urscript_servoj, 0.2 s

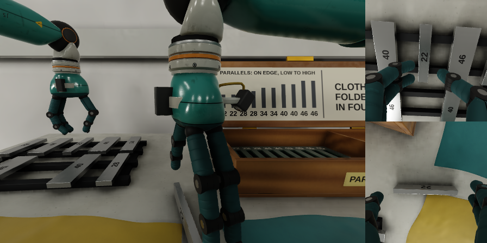R joints 96 39 -68 114 86 -93 -105, 381 -12 54, 0 1 -100, -94 -33 0, 126, tips 0 -75 145, 12 74 147, -12 74 146. L joints 103 60 -84 65 -79 84 -59, 615 302 76, 1 0 -100, 9 -100 0, 33, tips 0 25 145, 12 -25 147, -12 -25 146. Torso joints 441. Base. Head 0 12. Camera 198 0 184, 98 0 -21, 0 -100 0
servoj([1.6767, 0.6776, -1.1896, 1.9828, 1.5025, -1.6313, -1.8339]) # right
rq_move(0) # right
set_thumb([0.000, -0.075, 0.145]) # right
set_index([0.012, 0.074, 0.147]) # right
set_middle([-0.012, 0.074, 0.146]) # right
servoj([1.7989, 1.0516, -1.4670, 1.1306, -1.3854, 1.4621, -1.0284]) # left
rq_move(188) # left
set_thumb([0.000, 0.025, 0.145]) # left
set_index([0.012, -0.025, 0.147]) # left
set_middle([-0.012, -0.025, 0.146]) # left
set_torso([0.441])
set_base([0.000, 0.000, 0.0000])
set_head([-0.0005, 0.2112])

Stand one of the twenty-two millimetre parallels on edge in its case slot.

servoj([1.6718, 0.6761, -1.1939, 1.9821, 1.4958, -1.6273, -1.8342]) # right
set_thumb([0.000, -0.074, 0.145]) # right
set_middle([-0.012, 0.074, 0.147]) # right
servoj([1.7869, 1.0540, -1.4675, 1.1302, -1.3883, 1.4499, -1.0346]) # left
set_thumb([0.000, 0.026, 0.145]) # left
set_head([0.0022, 0.2120])
